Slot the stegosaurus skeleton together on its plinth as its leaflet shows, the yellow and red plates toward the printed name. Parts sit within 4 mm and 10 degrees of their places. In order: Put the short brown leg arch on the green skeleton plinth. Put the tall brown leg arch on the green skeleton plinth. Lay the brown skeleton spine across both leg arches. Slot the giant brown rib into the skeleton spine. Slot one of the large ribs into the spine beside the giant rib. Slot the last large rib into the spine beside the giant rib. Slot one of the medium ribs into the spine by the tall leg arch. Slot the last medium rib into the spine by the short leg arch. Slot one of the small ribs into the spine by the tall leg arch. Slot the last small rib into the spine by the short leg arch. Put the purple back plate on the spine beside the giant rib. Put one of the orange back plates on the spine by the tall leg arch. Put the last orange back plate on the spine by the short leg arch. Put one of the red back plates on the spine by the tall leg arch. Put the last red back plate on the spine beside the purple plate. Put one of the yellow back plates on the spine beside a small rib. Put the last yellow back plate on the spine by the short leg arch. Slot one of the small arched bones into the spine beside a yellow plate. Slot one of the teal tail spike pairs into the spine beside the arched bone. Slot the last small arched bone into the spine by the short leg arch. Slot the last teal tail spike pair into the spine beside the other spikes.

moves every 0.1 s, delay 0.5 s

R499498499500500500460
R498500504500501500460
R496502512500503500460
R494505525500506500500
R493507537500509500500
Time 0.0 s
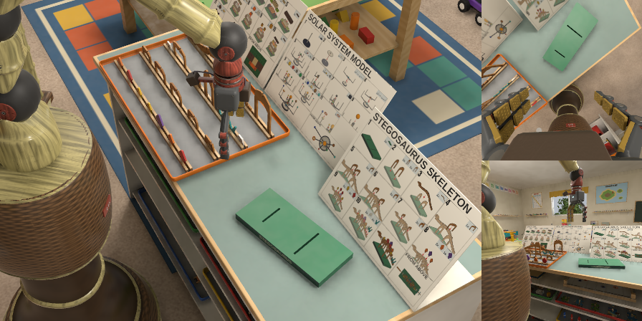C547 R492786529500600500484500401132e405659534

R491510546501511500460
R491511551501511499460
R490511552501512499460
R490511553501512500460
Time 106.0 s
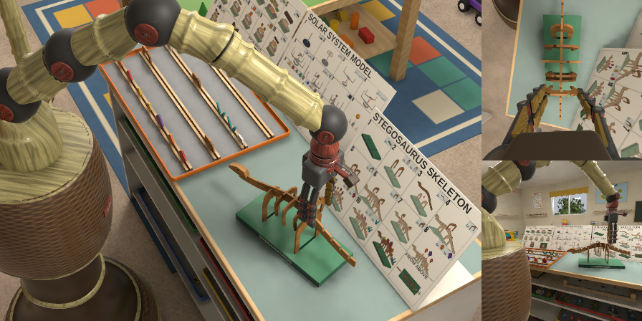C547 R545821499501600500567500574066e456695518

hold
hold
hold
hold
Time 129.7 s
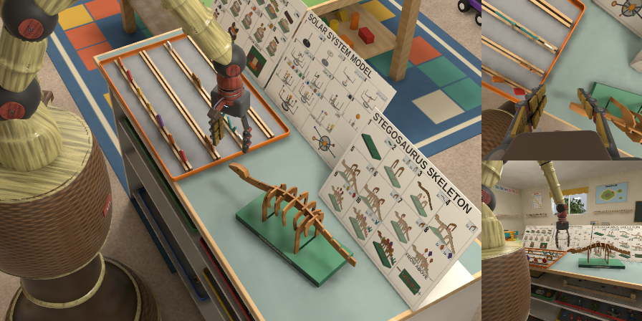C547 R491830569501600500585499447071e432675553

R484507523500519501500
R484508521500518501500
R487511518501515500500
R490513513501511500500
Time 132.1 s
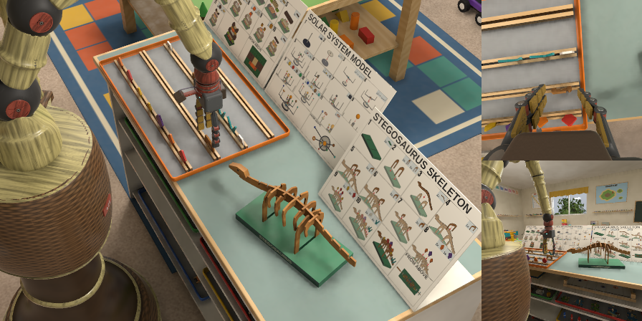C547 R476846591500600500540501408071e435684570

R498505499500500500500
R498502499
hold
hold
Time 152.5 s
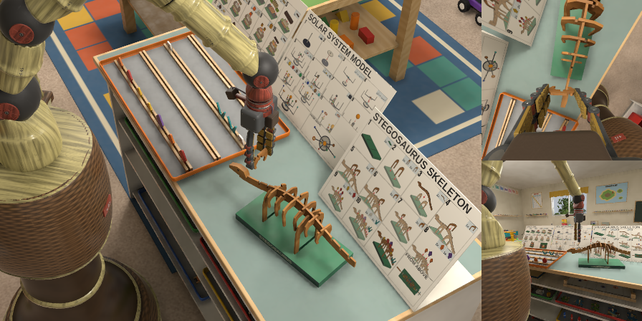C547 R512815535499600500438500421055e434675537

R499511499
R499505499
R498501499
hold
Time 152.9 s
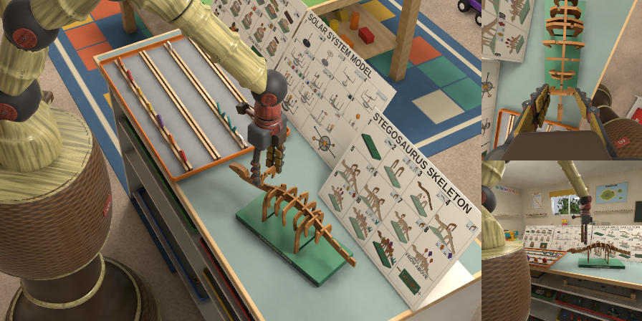C547 R514822530499600500434499425055e439680533

hold
hold
hold
hold
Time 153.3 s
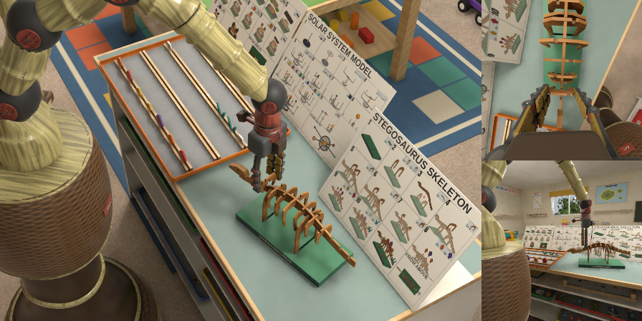C547 R514825530500600500434499425055e440682533

hold
R499502500500500499500
R499505500499500498500
R499507500
R498506500
R498506499
R499505499
R499504499
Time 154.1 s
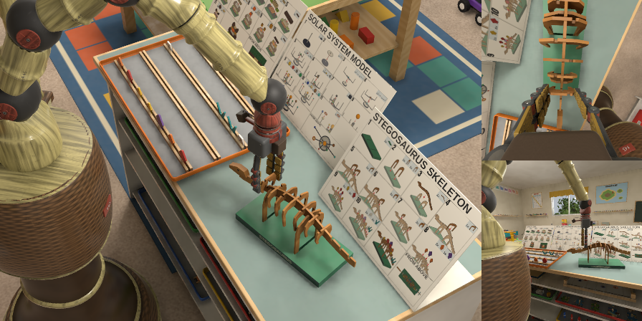C547 R514826530501600499434500425055e441682533

R499502500
R499500500
R499499499
hold
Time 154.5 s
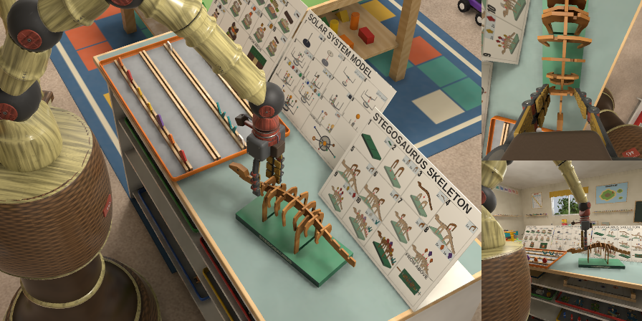C547 R514830530501600499434500425055e442684534

hold
hold
hold
hold
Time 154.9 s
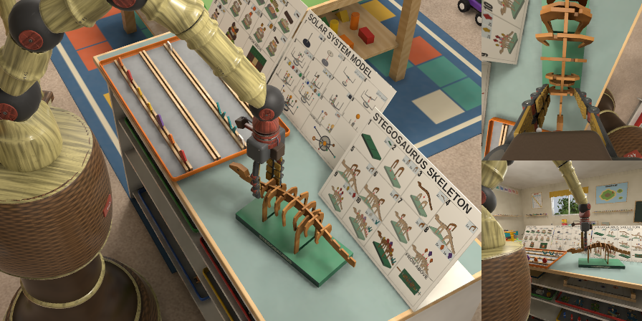C547 R514831530501600499434500425055e443684534

R499501500
R499503500
R499503499
R499501499500500500511
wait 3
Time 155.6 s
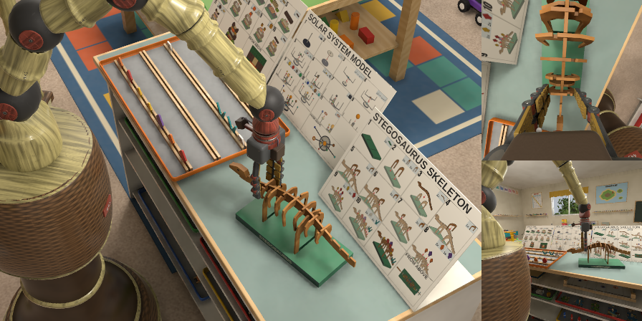C547 R514832530501600499434500425055e443685534

hold
hold
hold
hold
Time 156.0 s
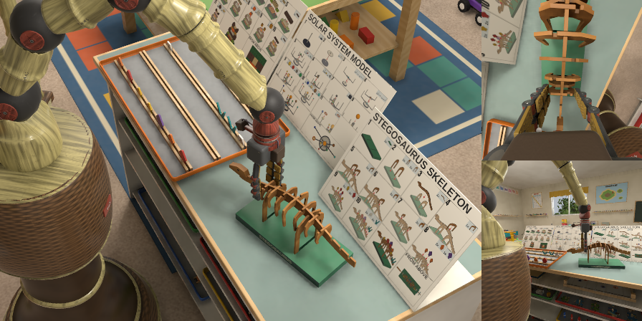C547 R514833530501600498434499425060e444685534

R499490499
R499480499
R499468499
R497462500500500500460
R496466503500497500460
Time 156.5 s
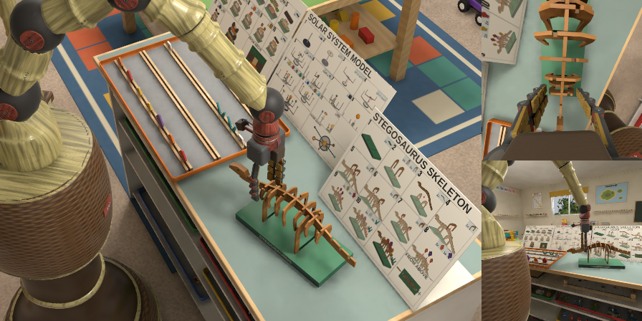C547 R514832530501600498434499425066e444685534

R494476506500494500460
R490488510500490500500
R486496514500486500500
R483501517501483501461
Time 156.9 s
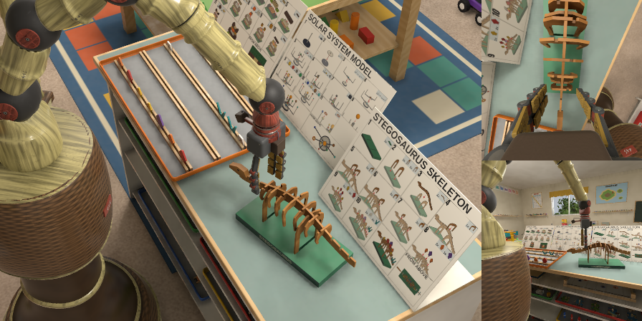C547 R514819530502600498434500425066e438679534

R481502518501482501500
R480503519500481500500
R480503519500481500500
R480503519500481500500
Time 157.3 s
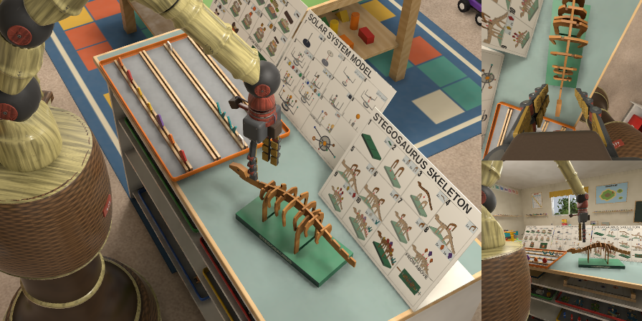C547 R510816534502600498445500416052e432675536

R481503519501481500500
R481503519501480501500
R481503519500481501500
R481503520500481500500
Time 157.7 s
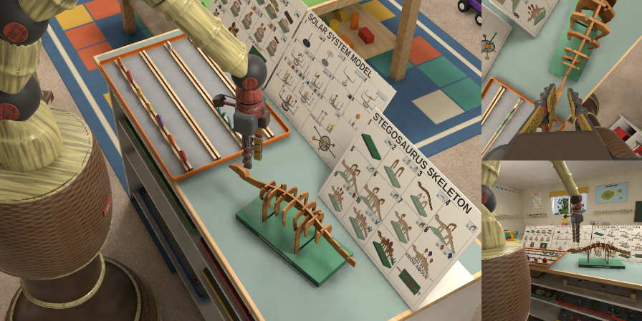C547 R501818544502600499473499404021e429673540

R480503519501481500500
R480502519501481500500
R480503519501481501500
R481503519500481501500
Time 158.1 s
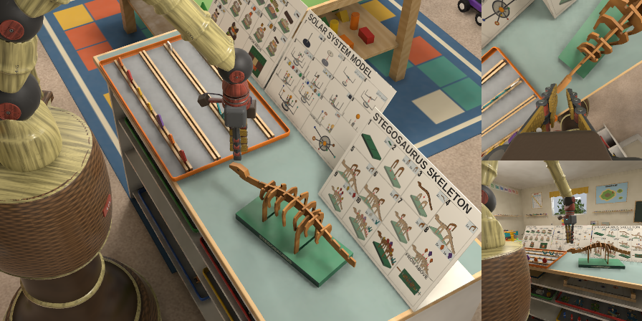C547 R494820552501600499502499400021e426671543

R482502519500481500500
R481502519501481500500
R479503519501481500500
R480503519500481500500
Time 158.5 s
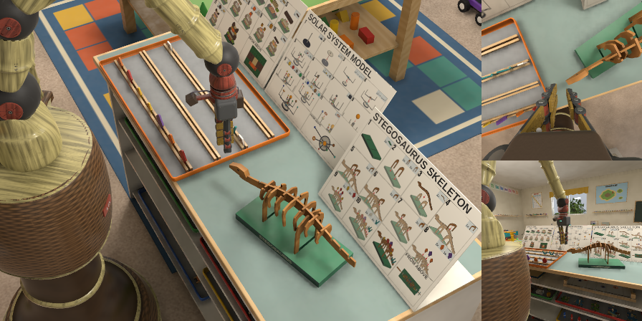C547 R486822561501600500530500404021e422670547

R481503519500481500500
R481503519501480501500
R481503519501480501500
R481503519500481500500
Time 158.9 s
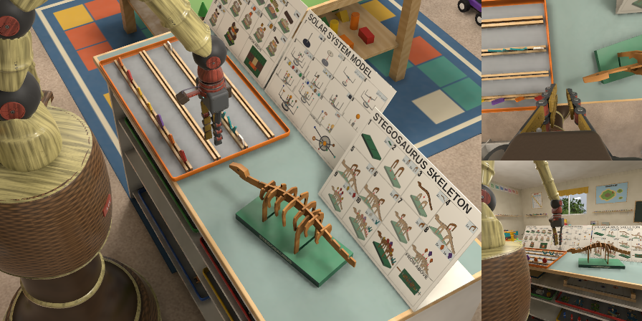C547 R479823568501600500552499415021e419669551

R480503519500481500500
R480502520501481500500
R481502520501481500500
R481503519500481501500
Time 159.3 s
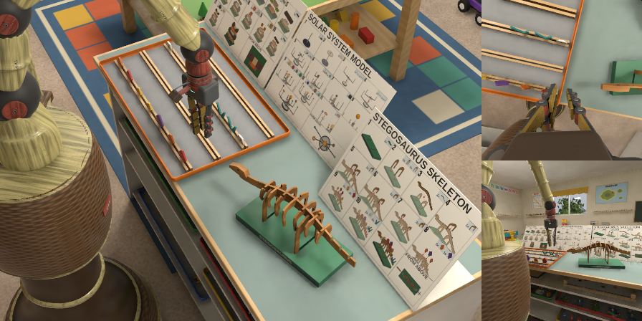C547 R470825577501600500577499436021e416669555

R481503518500481501500
R481503519501481500500
R480503519501481500500
R480503519501481500500
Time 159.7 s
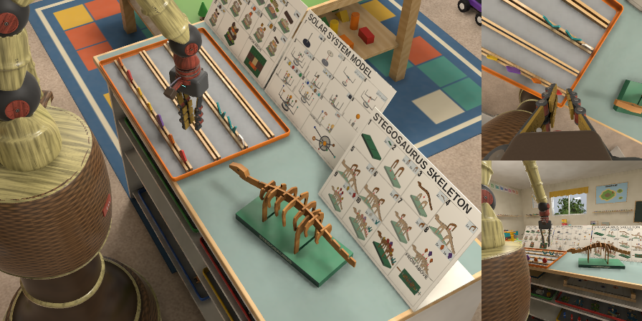C547 R463827585501600500590499456021e413669560

R481503519500481501500
R481503519500481501500
R481503519501480500500
R480503519501481500500
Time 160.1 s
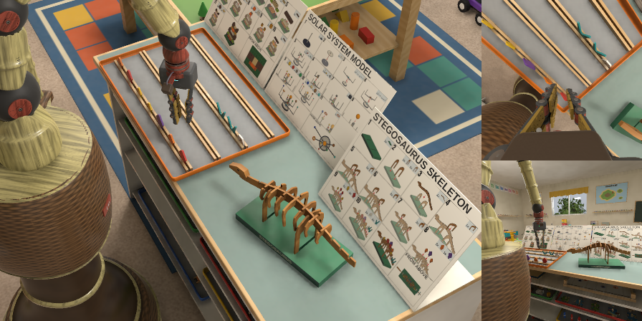C547 R456829593501600500599499483021e411670565

R480502519501481500500
R481503519500481500500
R483504517500482500500
R486508514501486501500
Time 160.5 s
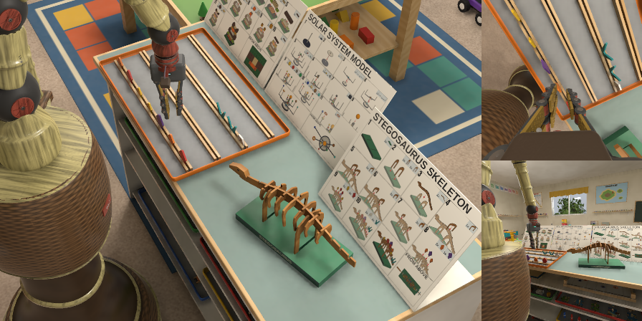C547 R447831603501600500599499515021e408670570

R489511510501490501500
R493514505501494500500
R496514502501497500500
R498510500
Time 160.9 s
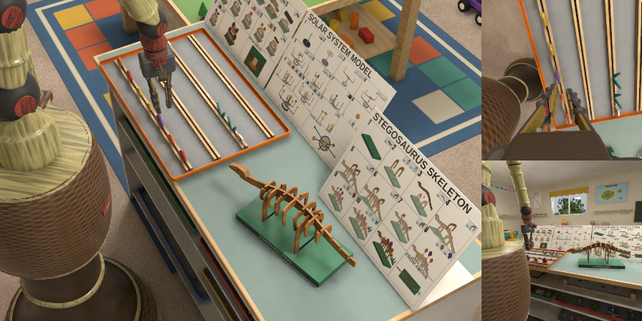C547 R439833611501600500591499541021e405672576

R499505500
R498502499
hold
hold
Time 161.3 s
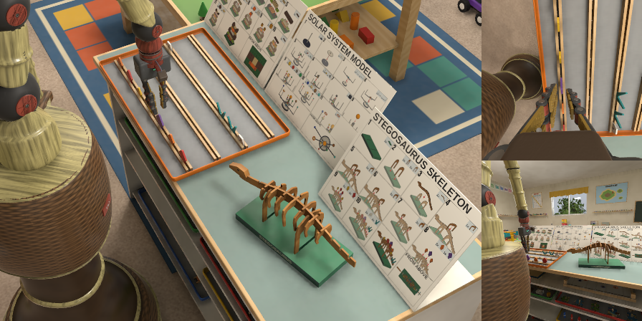C547 R437840613500600500588500548021e407675580

hold
hold
hold
hold
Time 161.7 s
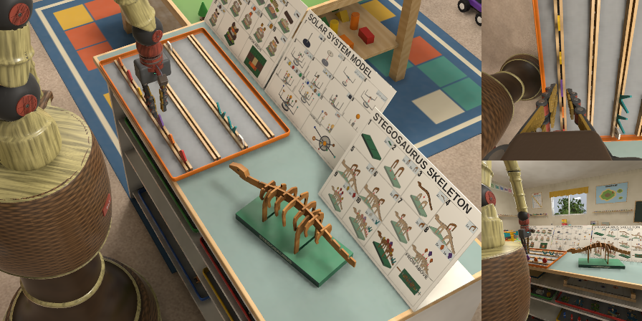C547 R437841613500600501588500548021e408677581

R501502498
R502506498
R501511498
R500514499
R499514499
R498512499
R498509499
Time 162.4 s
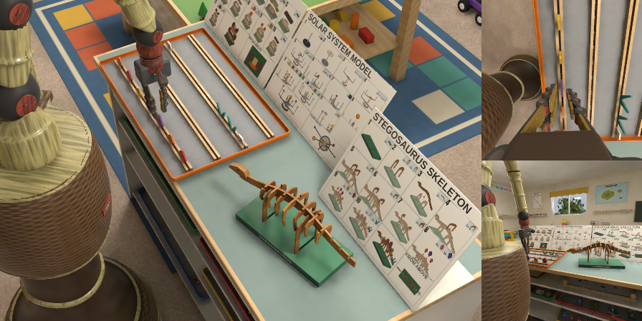C547 R438843612500600501588500548021e409678582

R499506499
Re506503509
hold
hold
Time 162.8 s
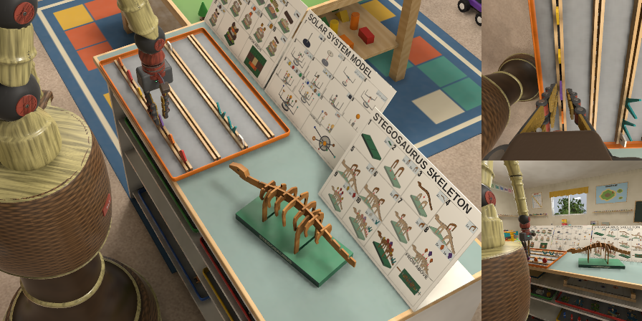C547 R438850612500600500588500548021e412682585

R498498499500500500480
hold
hold
hold
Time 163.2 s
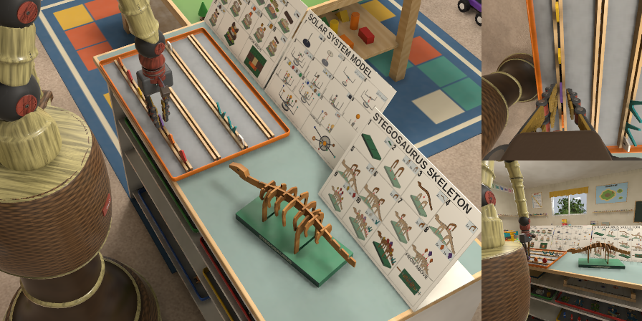C547 R438851613500600501588500548021e414683587

hold
hold
hold
hold
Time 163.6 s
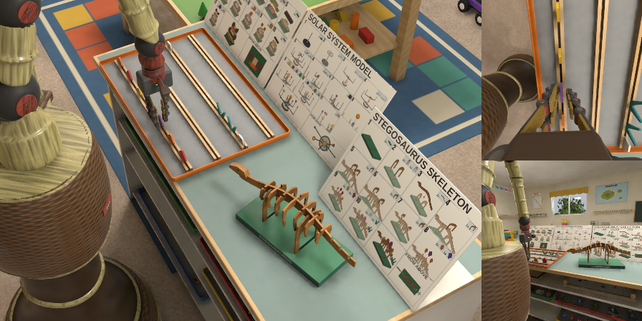C547 R438851612500600500588500548010e414683587

hold
hold
R500490499
R500480499
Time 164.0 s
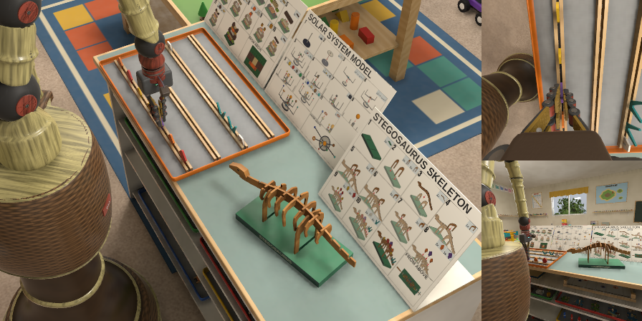C547 R438851612500600500588500548004e414683587

R504471495500499500500
R509467489
R520471478500498500500
R530477468
R536482462499497500500
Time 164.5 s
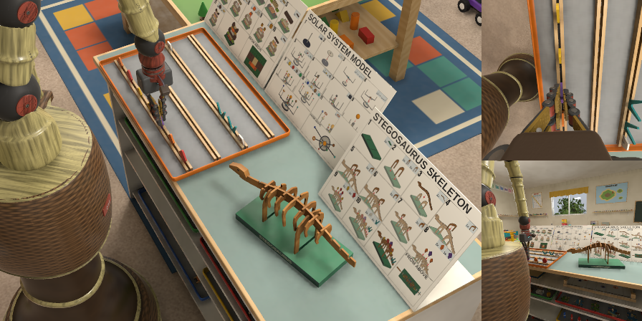C547 R438847612500600500588500548004e412681585

R538483461499497500500
R538483460499497499500
R537483459499497499500
R537483459498497499500
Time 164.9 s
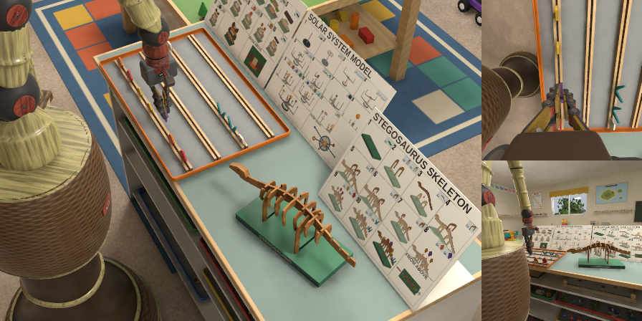C547 R448835602500600501587500550004e411673574

R538484460498497499500
R538484460499497500500
R538484459499497500500
R538483459499497500500
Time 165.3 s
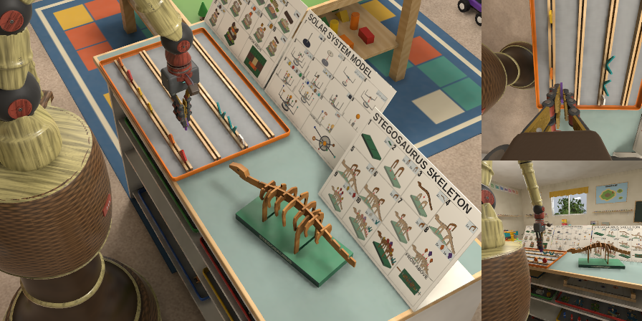C547 R462829588500600502584499554004e415670562

R537484459499497499500
R538483459499497499500
R538484459499497500500
R539484459499497500500
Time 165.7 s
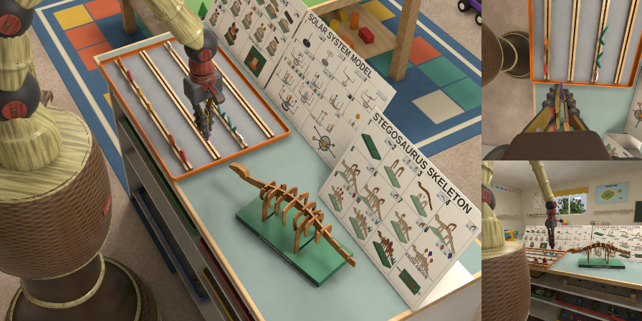C547 R480822569499600501582500558004e419669552

R538484459499497499500
R538484459499497499500
R537484460499497499500
R538484460499497500500
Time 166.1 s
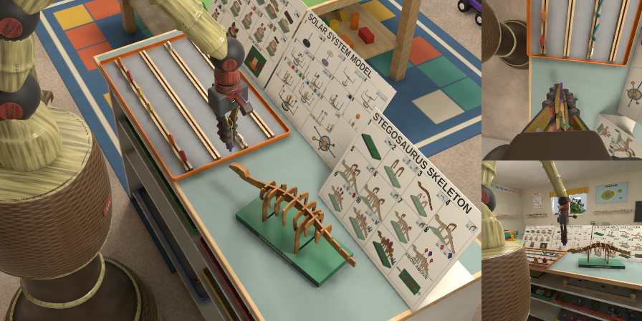C547 R495816555499600501579500561004e425670544

R538484460499497500500
R537485459499497499500
R535486461
R530491467500498499500
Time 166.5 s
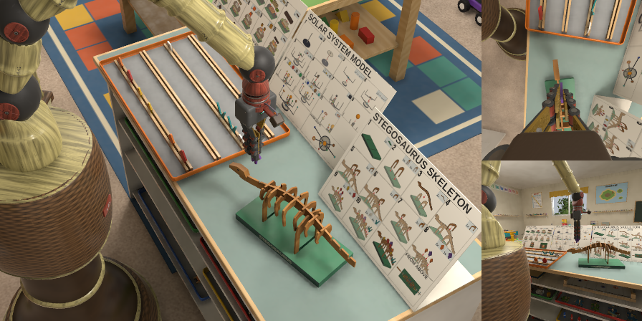C547 R513809536499600500576500565004e431673537

R523499474
R514507484499499499500
R506511492499499499500
R501510498
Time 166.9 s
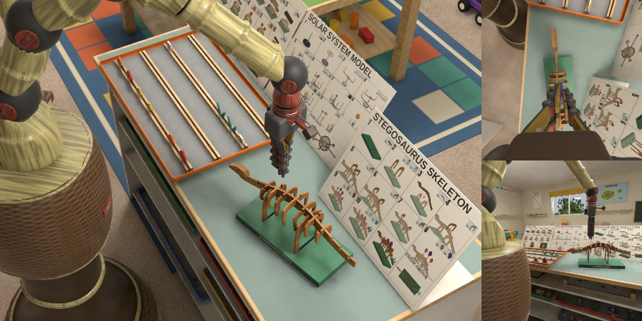C547 R528804521499600500574501567004e439679530

R499506499
hold
hold
hold
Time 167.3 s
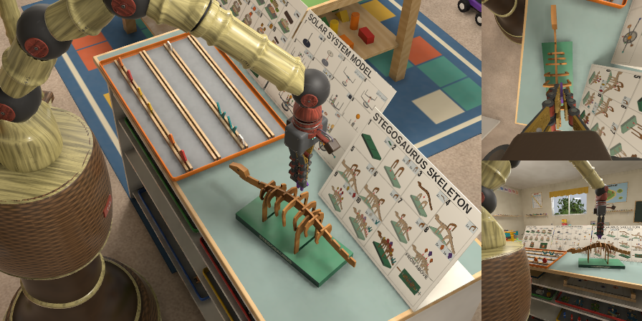C547 R535807514499600500572501569004e445684526

hold
hold
hold
R499501499
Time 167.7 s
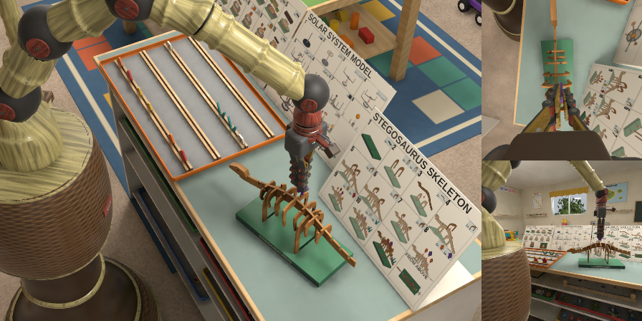C547 R535808514500600499572501569004e446685526

R499504499501500500500
R498506499
R498505499
R498504499
R499503500
R499503500
R499502499
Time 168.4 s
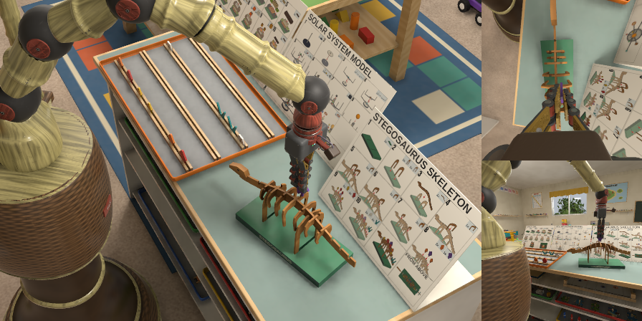C547 R535810514499600500572500569004e447686526

hold
hold
hold
hold
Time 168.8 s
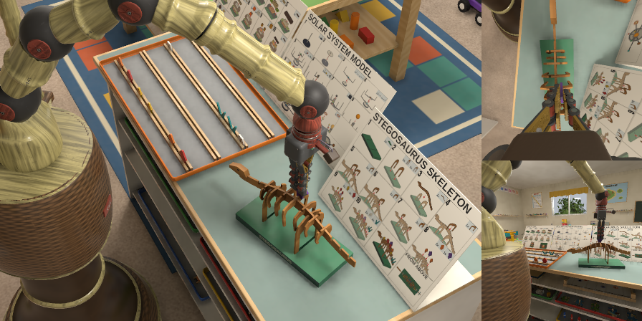C547 R535813514499600500572500569004e447687526

hold
hold
hold
hold
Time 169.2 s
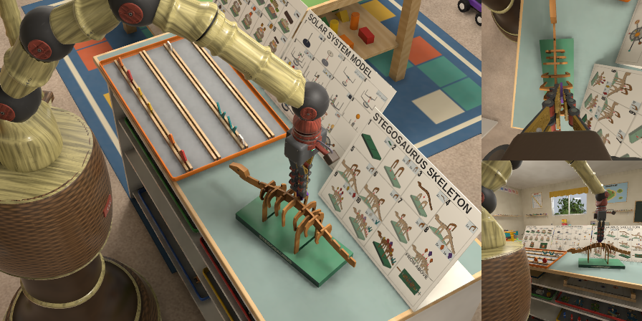C547 R535813514499600500572500569004e447687525

R499500500
R499501500
R499502499
R499501499500500500510
R498500499500500500507
hold
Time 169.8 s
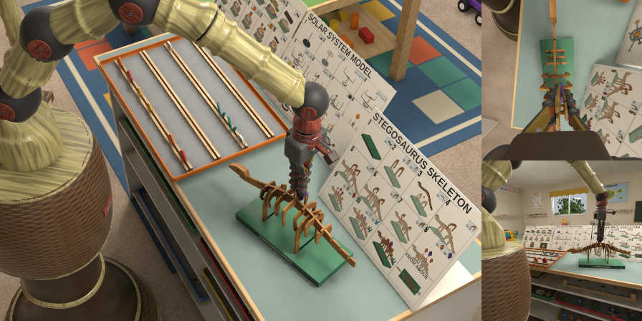C547 R535813514499600500572500569004e448688525

hold
hold
hold
hold
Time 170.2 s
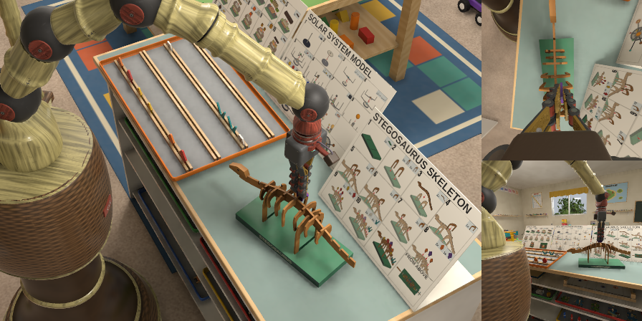C547 R535814514499600500572501569004e448688525

hold
R499490499
R499481499
R498470500
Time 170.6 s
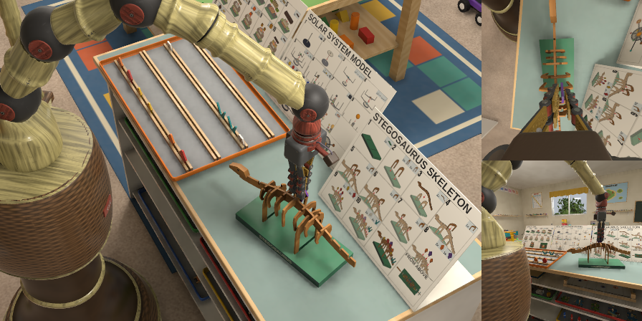C547 R535814514499600500572501569013e448688525

R495466502500501500507
R491473507
R484485513500501500500
R475500522500502500500
